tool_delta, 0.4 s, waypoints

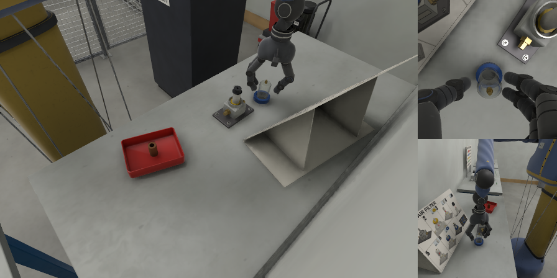R 221 524 663, -1 100 0, -95 -1 30, 56, tips 0 -40 176, 15 38 178, -15 38 178. Camera 590, 3 78 62, 100 -4 0

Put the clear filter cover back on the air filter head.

R500500502500500500499t500500500i500500500m500501499
